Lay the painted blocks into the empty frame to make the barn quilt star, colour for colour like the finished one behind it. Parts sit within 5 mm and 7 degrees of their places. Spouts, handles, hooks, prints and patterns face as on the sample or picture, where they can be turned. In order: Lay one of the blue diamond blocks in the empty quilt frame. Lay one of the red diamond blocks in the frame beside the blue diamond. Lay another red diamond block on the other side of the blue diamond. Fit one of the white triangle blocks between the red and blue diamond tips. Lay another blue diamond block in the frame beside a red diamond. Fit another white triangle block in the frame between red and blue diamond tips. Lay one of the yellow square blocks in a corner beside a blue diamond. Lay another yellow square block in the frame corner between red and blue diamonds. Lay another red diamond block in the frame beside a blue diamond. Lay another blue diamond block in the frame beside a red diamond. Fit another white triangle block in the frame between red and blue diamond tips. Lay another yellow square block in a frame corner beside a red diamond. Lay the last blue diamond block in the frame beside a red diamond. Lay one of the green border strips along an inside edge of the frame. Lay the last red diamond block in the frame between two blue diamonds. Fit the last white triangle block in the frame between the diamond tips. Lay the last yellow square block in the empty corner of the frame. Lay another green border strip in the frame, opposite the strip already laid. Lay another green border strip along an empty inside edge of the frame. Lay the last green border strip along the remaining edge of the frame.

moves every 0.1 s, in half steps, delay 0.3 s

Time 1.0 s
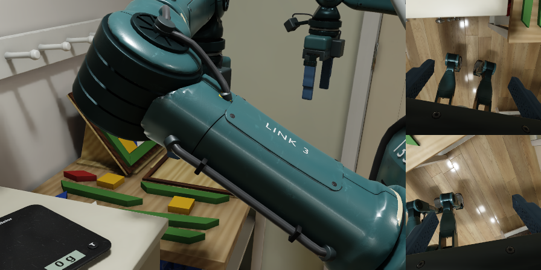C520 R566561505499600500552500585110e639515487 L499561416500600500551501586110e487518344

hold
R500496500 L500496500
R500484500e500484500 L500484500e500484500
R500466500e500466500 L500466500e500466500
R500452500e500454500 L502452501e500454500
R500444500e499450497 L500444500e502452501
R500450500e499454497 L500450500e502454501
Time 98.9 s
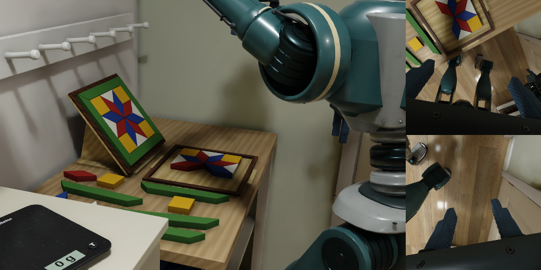C520 R606615574500600500494500600052e680577570 L533538562499600500585501553110e490495503

L478540471500510500464
L466562457500518500500
L457580445500522500500
L453588440500524500500e445546444
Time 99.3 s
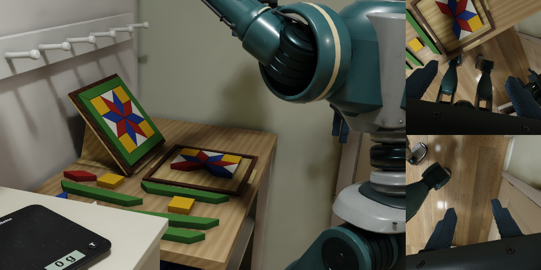C520 R606615574500600500494500600052e679577570 L533539561499600500585501552096e489495502

L453592438500524500500e449546438
L454592436500524500500
L454594436500526500500
L452596437500526500500
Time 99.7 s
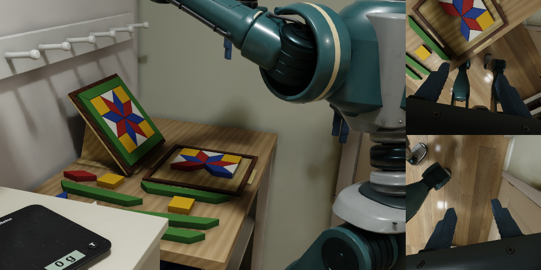C520 R606615574500600500494500600052e679577570 L525555551499600500592501539069e478504493

L452596437499524502500
L452598437499524502500e477546429
L453600438500524500500
L453600438500526500500
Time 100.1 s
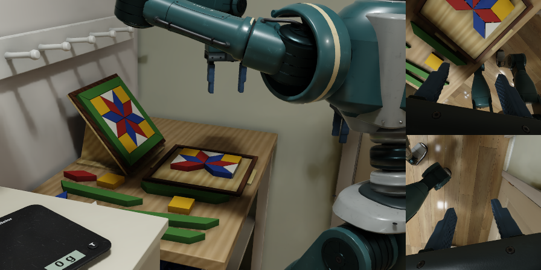C520 R606615574500600500494500600052e679577570 L515575537500600500598500521069e469516479

L454602436497526501500
L452604435499524502500
L452604437500524500500
L453604438500524500500
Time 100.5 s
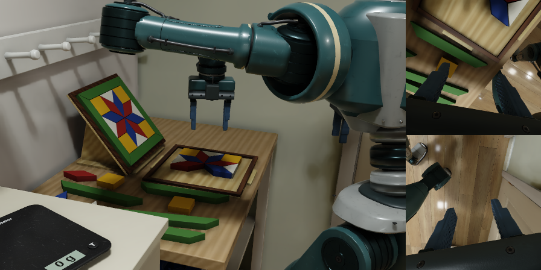C520 R606615574500600500494500600052e680577570 L506596524500600500600500503069e465526463

L459598446499522502500e505520460
L467588455499518502500
L480568472500512500500
L490550486
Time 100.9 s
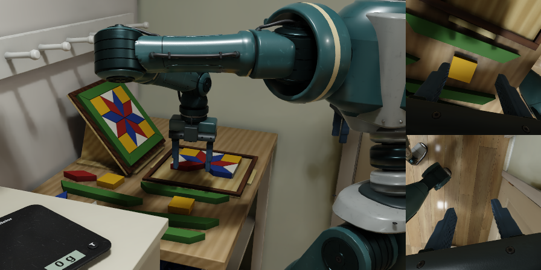C520 R606615574500600500494500600052e680577570 L496618510500600500599500485069e465535448

L497530497
L498516499
L500506500
L500502500
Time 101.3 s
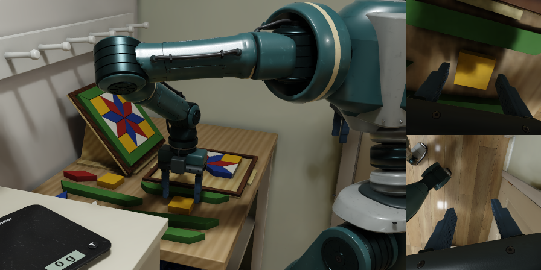C520 R606615574500600500494500600052e680577570 L491633503500600499597500476069e466538446

hold
hold
L500500500500500500481
hold
hold
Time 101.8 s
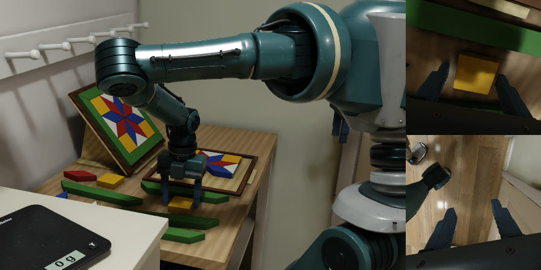C520 R606615574500600500494500600052e680577570 L491636503500600499597500476069e466539447

hold
hold
hold
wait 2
L500492500
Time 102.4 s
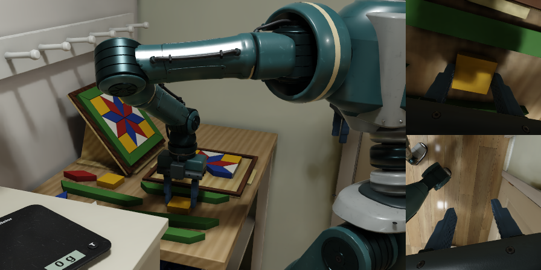C520 R606615574500600500494500600052e680577570 L491636503500600499597500476054e466539447

L500478500
L498468506
L497462514
L494464536500502500500
L493472565
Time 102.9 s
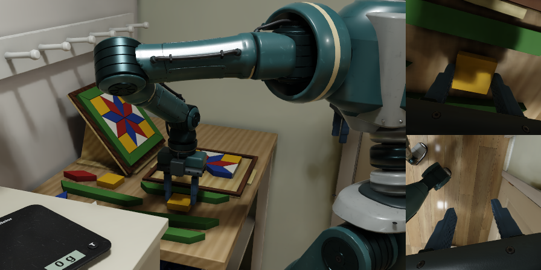C520 R606615574500600500494500600052e680577570 L491633503500600499597500476053e466538446

L490480592500502500500e490488585
L489486608500504500500e495492602
L488492612e503498604
L487500614500502500500
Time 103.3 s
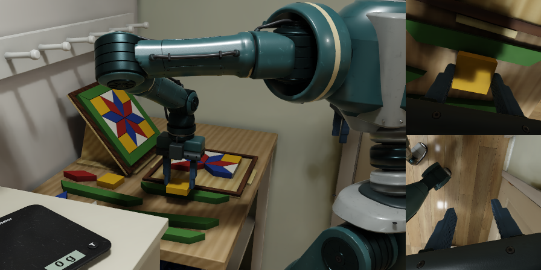C520 R606615574500600500494500600052e680577570 L490626513500600500597500475053e465537450

L488508606500502500500
L490514592
L492516567502502501500
L495512539
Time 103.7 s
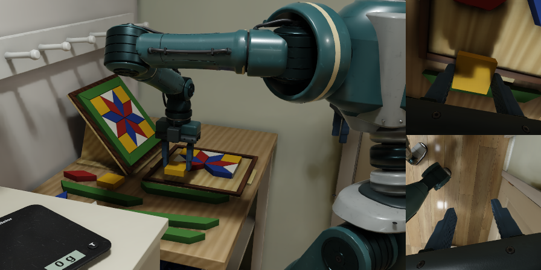C520 R606615574500600500494500600052e679577570 L486625537500600499596500473053e465536471

L497508516
hold
hold
hold
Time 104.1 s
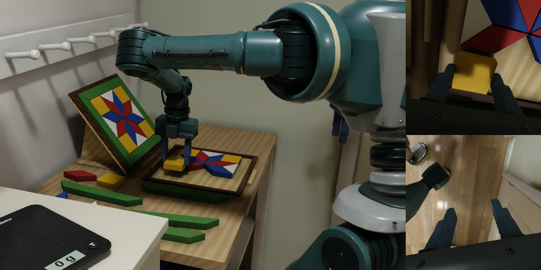C520 R606615574500600500494500600052e679577570 L485628549499600499596500472053e468539484

hold
L498502499
L497506501
L497512501
L500518500500502500500
L500522500
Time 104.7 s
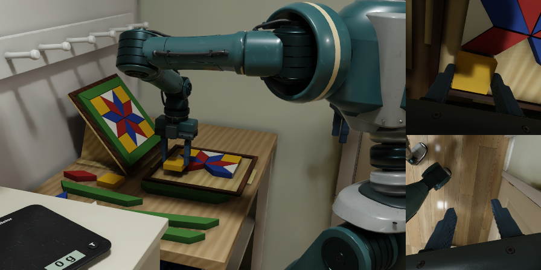C520 R606615574500600500494500600052e680577570 L484628549499600499596501472053e469540485

L502522501
L502516501
L500510500
hold
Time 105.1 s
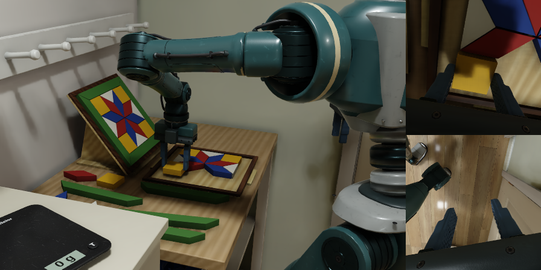C520 R606615574500600500494500600052e680577570 L484632549499600499596501471053e469541485

hold
hold
L500500500500500500510
L500500500500500500508
hold
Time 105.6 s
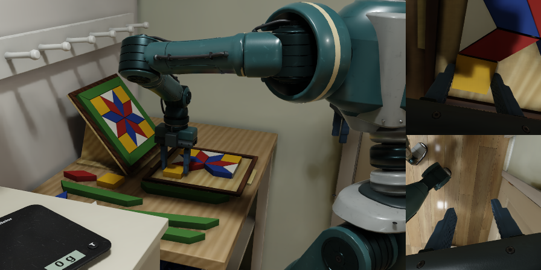C520 R606615574500600500494500600052e680577570 L484634549499600499596501471053e470543486

hold
L500498500
L500492500
L496484499e497486497
L488476492e494480492
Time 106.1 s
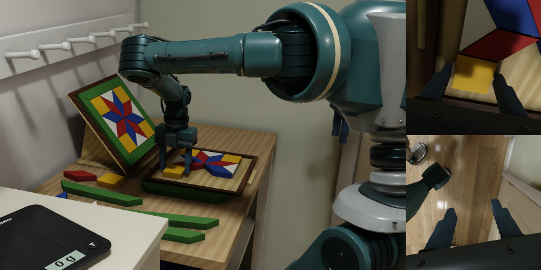C520 R606615574500600500494500600052e680577570 L484634549499600499596501471061e470543486

L463474477500504500500
L432476456500508500500
L409482438500510500500
L394488426500512500500
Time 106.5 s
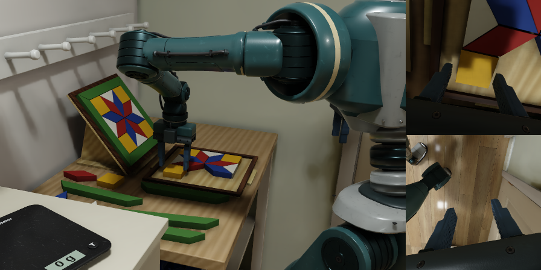C520 R606615574500600500494500600052e680577570 L483630548499600499596501471061e469540485

L386492424500512500500e488490422
L385496421500512500500e493492432
L385498423500512500500e497498440
L385502421498514499500e501502454
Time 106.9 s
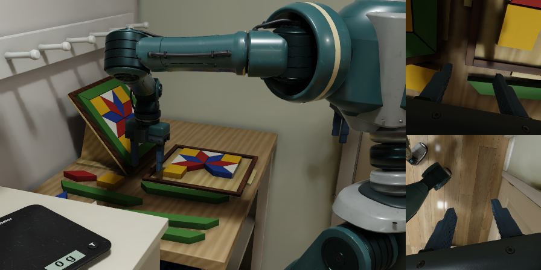C520 R606615574500600500494500600052e680577570 L463627534499600500593500464061e465538470

L387506422497514501500e501506465
L387510422499514502500e501506477
L396516427500512500500
L409518438500510500500
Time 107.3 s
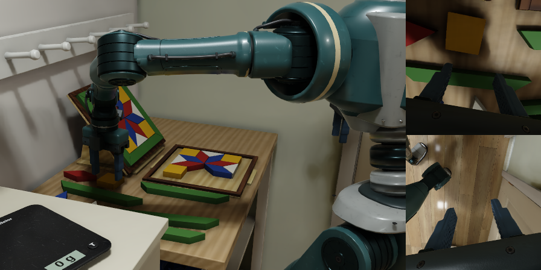C520 R606614574500600500494500600052e680577570 L439627518500600499589499455061e465537458

L435526455500508500500
L462528475499506502500
L482526490
L494520498
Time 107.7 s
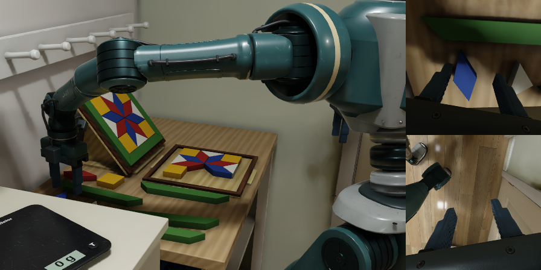C520 R606615574500600500494500600052e679577570 L419630503500600500586499449061e465540455

L500512500
hold
hold
L500500500500500500473
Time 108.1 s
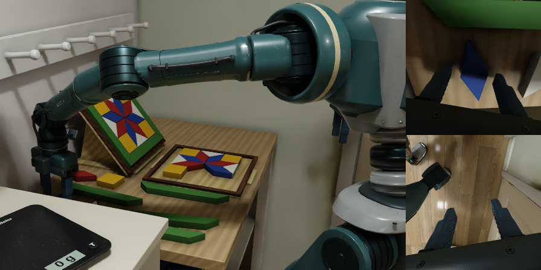C520 R606615574500600500494500600052e679577570 L416635501500600499585500447061e465544458

hold
hold
hold
hold
hold
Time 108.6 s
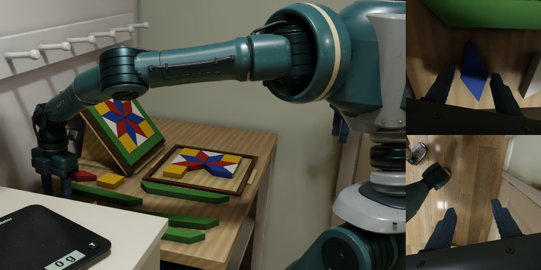C520 R606615574500600500494500600052e679577570 L416635501500600499585500447048e465544458

L500498500
L500486500500500500497
L502472501500500500497
L509464505500502500497
L521464513500504500497
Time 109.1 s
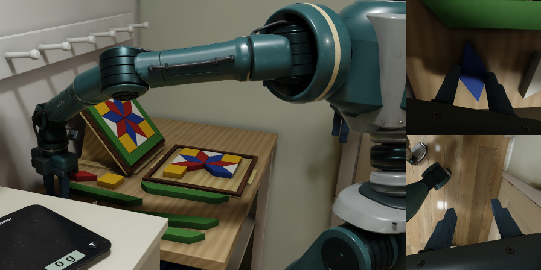C520 R606615574500600500494500600052e679577570 L416635501500600499585500447037e465544458

L549470529500508500497e497474484
L577478547500514500497
L600484559500518500497
L611488565500520500497
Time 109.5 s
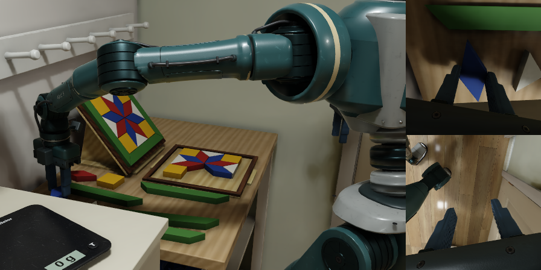C520 R606615574500600500494500600052e679577570 L418628502500600499584500446037e465541454

L614492568500520500497
L614494568501520498497e498490531
L614496568501522498497
L616498569500522500497
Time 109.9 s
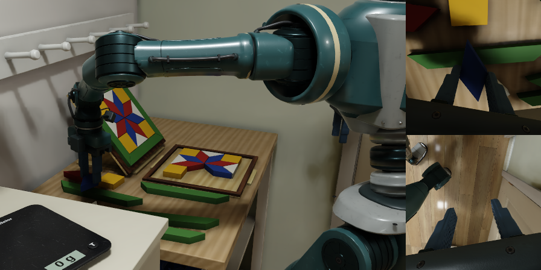C520 R606615574500600500494500600052e679577570 L437625514499600499577500436037e465537453

L617504567500520500497
L615504566501520498500e507504574
L615506566501520498500e511502580
L613506566500520500500e517506586
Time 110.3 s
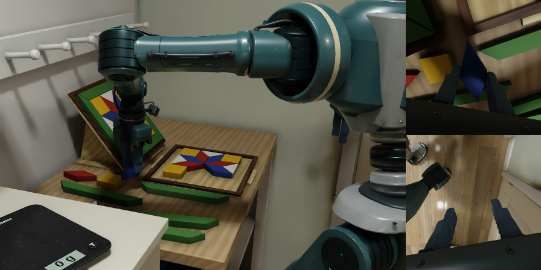C520 R606615574500600500494500600052e679577570 L461624528499600499566500425037e464536462

L601510557500518500500e521510581
L581512546501514498500
L553512531501508498500
L528508516500504500500
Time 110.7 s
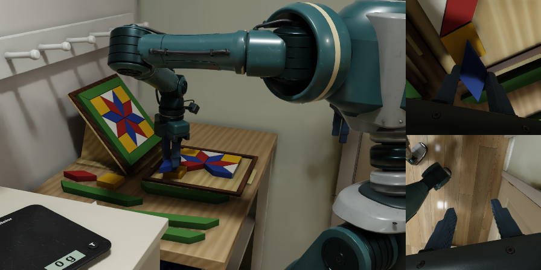C520 R606615574500600500494500600052e679577570 L484625542499600499555500416037e467537478

L511504506500502500500
L502502501500502500497
L498500499501500498497
L498500499500500500497
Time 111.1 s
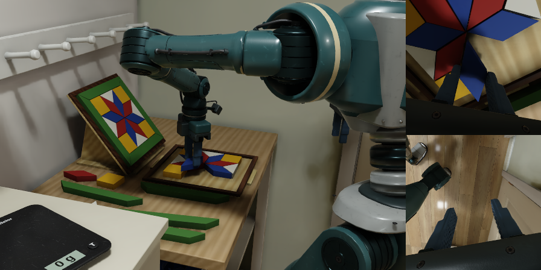C520 R606615574500600500494500600052e679577570 L497627550499600499548500413037e470539489

L500500500500500500500
hold
L500500500500500500497
L500500500500500500497
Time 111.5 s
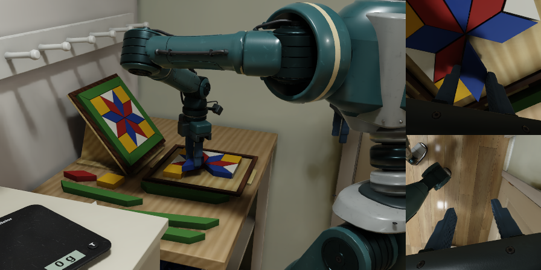C520 R606615574500600500494500600052e679577570 L497628550499600500548500412037e470540489

L500500500500500500497
L500500500500500500497
L500504500500500500497
L500508500500500500497
L500514500
L500516500500500500497
L499514502500500500497
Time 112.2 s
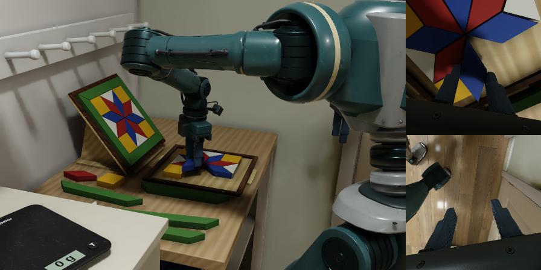C520 R606615574500600500494500600052e680577570 L497628550499600499548500412037e470540489

L500510506500500500497
L500508506500500500497
L501508503
L500504500500500500497
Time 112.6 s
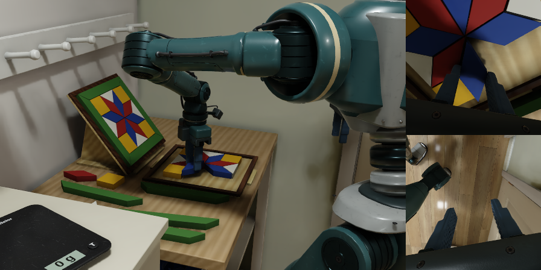C520 R606615574500600500494500600052e680577570 L497631550499600499548500412037e471541490

L500502500500500500497
L500500500500500500497
L500500500500500500497
L500500500500500500508
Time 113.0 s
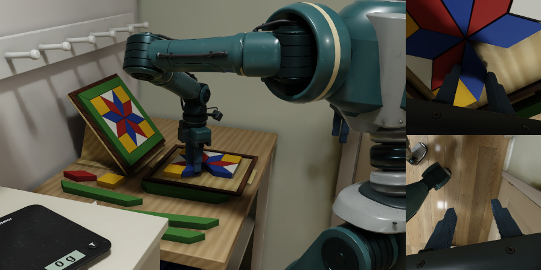C520 R606615574500600500494500600052e680577570 L497632551499600499548500412037e471542491

hold
hold
hold
L500498500
L500494500
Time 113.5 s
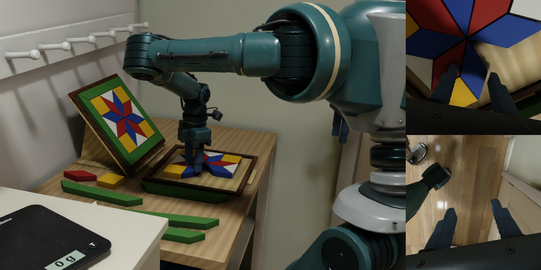C520 R606615574500600500494500600052e680577570 L497632551499600499548500412045e471542491

L498488499
L491478495500504500500
L477472486500510500500
L445468469500522500500
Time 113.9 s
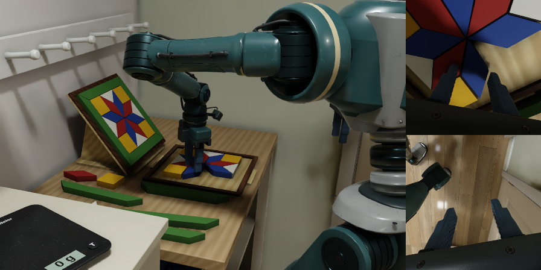C520 R606615574500600500494500600052e680577570 L497632551499600499548500412045e471542491

L415466450500534500500e473470423
L395470437500542500500e475472411
L386474430500546500500e480476409
L379480427500548500500
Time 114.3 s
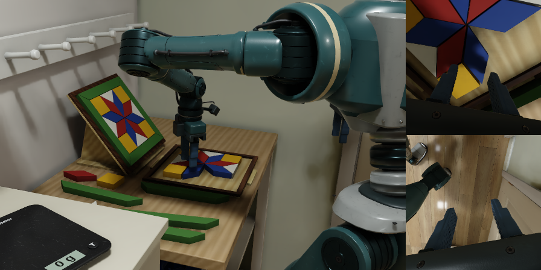C520 R606615574500600500494500600052e680577570 L492627547499600499541500409045e469539485

L379484427500550500500
L381488428500550500500
L385494429499550502500
L396502438499544502500e501500465
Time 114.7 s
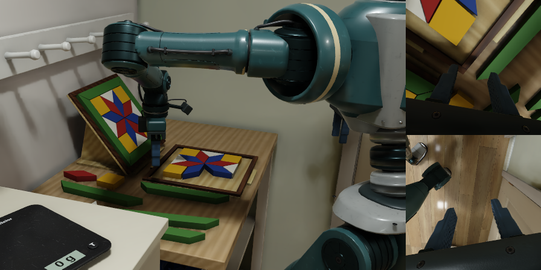C520 R606615574500600499494501600052e679577570 L469621533500600500510500400045e465534466

L415506450498536499500e502498482
L446508467498524499500
L472506482499514502500
L489504494
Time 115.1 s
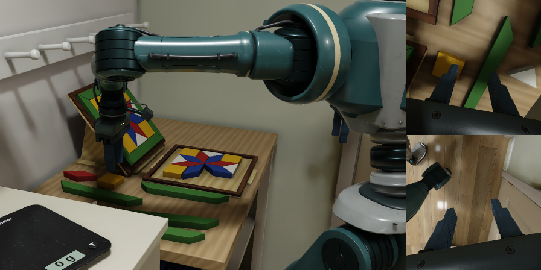C520 R606615574500600500494500600052e679577570 L445619518500600500476500403045e465534453

hold
L500500500
hold
L500500500
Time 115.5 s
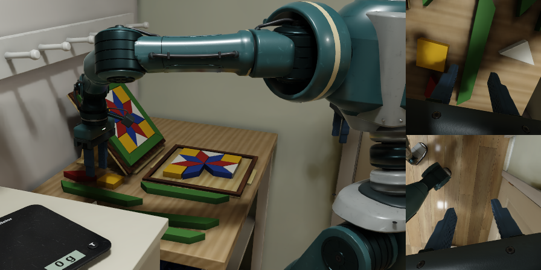C520 R606615574500600500494500600052e680576570 L437621514500600500465500407045e465535452

L500508500
L500516500
L500526500
L500534500
L502540501
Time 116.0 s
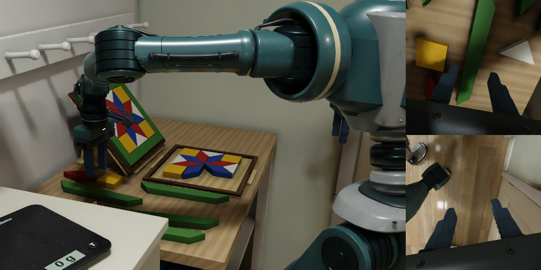C520 R606615574500600500494500600052e680576570 L437621514500600500465499406045e465535452

L502542501
L500536500
L500528500
L500520500
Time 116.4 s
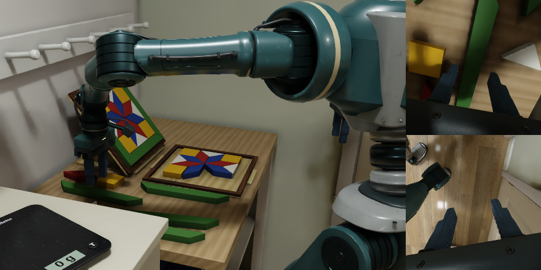C520 R606615574500600500494500600052e680576570 L437628514500600499465499406045e465537454

L500514500
hold
hold
hold
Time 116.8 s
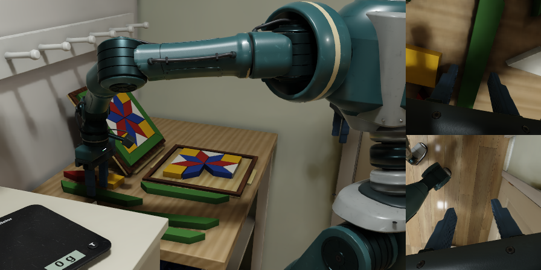C520 R606615574500600500494500600052e680576570 L437634514500600499465499406045e465540456

L500500500500500500479
hold
hold
hold
hold
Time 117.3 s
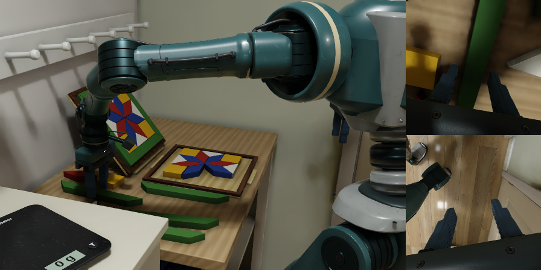C520 R606615574500600500494500600052e680576570 L437635514500600499465499406045e465540457

hold
L500492500
L500478500
L504466501500496500500
L509464503500492500500
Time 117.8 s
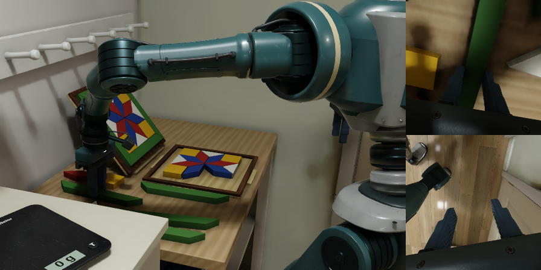C520 R606615574500600500494500600052e680576570 L437635514500600499465499406028e465540457

L527466515500480500500e499480497
Re499504502 L549474529500464500500
L568482542500448500500e498488518
L578488552501438498500e498492531
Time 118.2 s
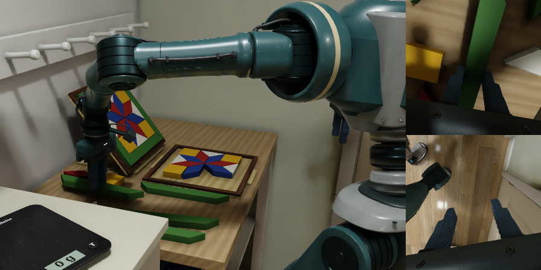C520 R606615574500600500494500600052e680576570 L438629514500600500467499406028e465538454

L578488562501434498500
L575494565500434500500
L571494572500434500500
L567498577501432498500
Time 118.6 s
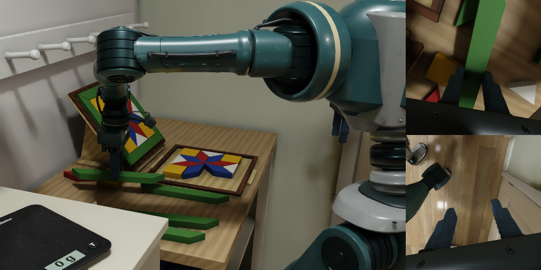C520 R606614574500600500494500600052e680576570 L451625522500600500501500400028e464535457

L559500581501432498500e512502582
L552502585500432500500
L544502589500434500500
L539506591500434500500
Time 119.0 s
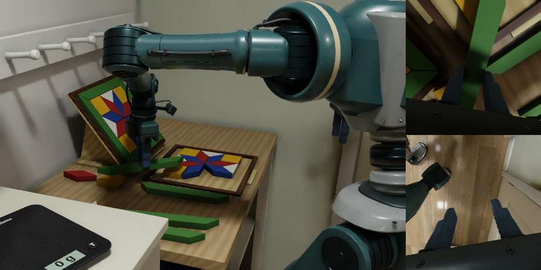C520 R606615574500600500494500600052e680576570 L466624537500600500547500412028e465536470

L532510587500438500500
L525512576500446500500
L515512556502460501500
L506510532502478501500
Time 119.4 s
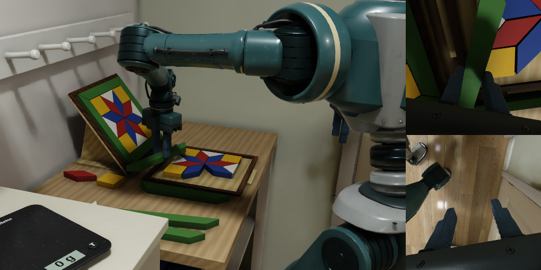C520 R606615574500600500494500600052e679577570 L475625556500600499583500444028e470538489

L502506513502490501500
L501502504
hold
hold
